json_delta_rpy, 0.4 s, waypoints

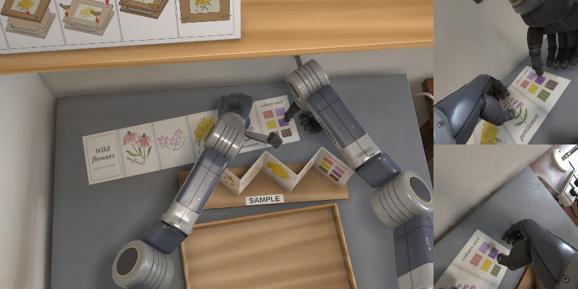R 646 -166 29, -1 42 -91, 2 -91 -42, 31, tips 15 24 124, 21 70 125, 4 70 125, -12 71 122, -28 73 109. L 668 -36 30, 8 -9 -99, -92 37 -11, 31, tips 15 -23 125, 21 -70 126, 4 -70 125, -12 -70 122, -28 -73 109. Base. Camera 180 133 1229, 34 -7 -94, -20 -98 0

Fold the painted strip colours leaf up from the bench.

{"right": {"position": {"x": -0.2, "y": -0.1, "z": 0.1}, "rotation": {"roll": 0.0, "pitch": 0.1, "yaw": -0.5}, "grip": 0.31, "thumb": {"thumb_x": 0.0, "thumb_y": 0.1, "thumb_z": 0.0}, "index": {"index_x": -0.3, "index_y": 0.4, "index_z": 0.5}, "middle": {"middle_x": 0.0, "middle_y": -0.4, "middle_z": 0.0}, "little": {"little_x": 0.1, "little_y": -0.1, "little_z": 0.0}}, "left": {"position": {"x": 0.4, "y": -1.5, "z": -9.6}, "rotation": {"roll": 0.0, "pitch": -0.1, "yaw": 0.4}, "grip": 0.32, "thumb": {"thumb_x": 0.2, "thumb_y": 0.0, "thumb_z": 0.1}, "index": {"index_x": 0.0, "index_y": -0.6, "index_z": 0.0}, "middle": {"middle_x": 0.0, "middle_y": -0.2, "middle_z": -0.7}, "ring": {"ring_x": 0.0, "ring_y": 0.1, "ring_z": 0.0}, "little": {"little_x": 0.1, "little_y": 0.2, "little_z": 0.0}}, "base": {"forward": -0.1, "left": -0.5, "turn_left": 0.0}}
